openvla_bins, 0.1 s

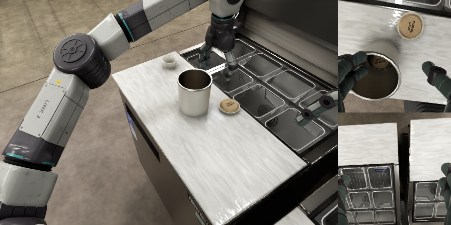R 231 47 259, 5 68 73, -50 -61 61, 126, tips 0 -75 146, 12 74 147, -12 74 147. L 147 -132 686, 6 66 75, 58 59 -56, 79, tips 0 49 145, 12 -47 147, -12 -47 147. Camera 599, -5 -68 -73

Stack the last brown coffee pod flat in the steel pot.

128 128 128 128 128 128 255 128 128 128 128 128 128 128 128 128 139 132 131 129 132 131 161 128 128 128 128 128 128 128 128 128
